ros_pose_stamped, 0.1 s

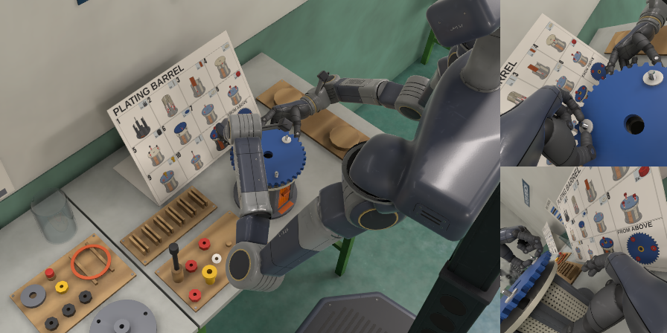R 487 -106 83, -39 91 -15, 92 39 0, 89, tips 15 -5 124, 24 99 125, 7 98 125, -10 40 66, -21 40 59. L 501 46 157, 1 0 -100, -77 64 0, 9, tips 17 -30 107, 18 -62 108, 7 -45 64, -10 -42 58, -22 -41 53. Base. Camera -102 819 1331, 37 -50 -78, -79 -61 2
right_pose: {position: {x: 0.4868, y: -0.1061, z: 0.0829}, orientation: {x: -0.418, y: -0.632, z: -0.359, w: 0.544}}
right_gripper: {position: 0.0887}
right_thumb: {thumb_x: 0.0153, thumb_y: -0.0051, thumb_z: 0.1244}
right_index: {index_x: 0.0235, index_y: 0.0988, index_z: 0.1254}
right_middle: {middle_x: 0.0066, middle_y: 0.0985, middle_z: 0.1250}
right_ring: {ring_x: -0.0097, ring_y: 0.0400, ring_z: 0.0660}
right_little: {little_x: -0.0210, little_y: 0.0395, little_z: 0.0594}
left_pose: {position: {x: 0.5013, y: 0.0459, z: 0.1571}, orientation: {x: -0.424, y: 0.906, z: 0.001, w: 0.004}}
left_gripper: {position: 0.0088}
left_thumb: {thumb_x: 0.0174, thumb_y: -0.0297, thumb_z: 0.1071}
left_index: {index_x: 0.0178, index_y: -0.0622, index_z: 0.1082}
left_middle: {middle_x: 0.0066, middle_y: -0.0449, middle_z: 0.0645}
left_ring: {ring_x: -0.0105, ring_y: -0.0419, ring_z: 0.0576}
left_little: {little_x: -0.0217, little_y: -0.0408, little_z: 0.0525}
base: {forward: 0.0000, left: 0.0000, turn_left: 0.000}

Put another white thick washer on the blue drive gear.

right_pose: {position: {x: 0.4866, y: -0.1060, z: 0.0830}, orientation: {x: -0.418, y: -0.632, z: -0.359, w: 0.544}}
right_gripper: {position: 0.0888}
right_thumb: {thumb_x: 0.0151, thumb_y: -0.0052, thumb_z: 0.1243}
right_index: {index_x: 0.0235, index_y: 0.0987, index_z: 0.1254}
right_middle: {middle_x: 0.0066, middle_y: 0.0987, middle_z: 0.1250}
right_ring: {ring_x: -0.0097, ring_y: 0.0401, ring_z: 0.0659}
right_little: {little_x: -0.0208, little_y: 0.0395, little_z: 0.0594}
left_pose: {position: {x: 0.5012, y: 0.0460, z: 0.1574}, orientation: {x: -0.424, y: 0.906, z: 0.000, w: 0.004}}
left_gripper: {position: 0.0129}
left_thumb: {thumb_x: 0.0174, thumb_y: -0.0262, thumb_z: 0.1076}
left_index: {index_x: 0.0178, index_y: -0.0652, index_z: 0.1082}
left_middle: {middle_x: 0.0066, middle_y: -0.0450, middle_z: 0.0645}
left_ring: {ring_x: -0.0107, ring_y: -0.0421, ring_z: 0.0573}
left_little: {little_x: -0.0214, little_y: -0.0408, little_z: 0.0525}
base: {forward: -0.0002, left: 0.0001, turn_left: 0.000}
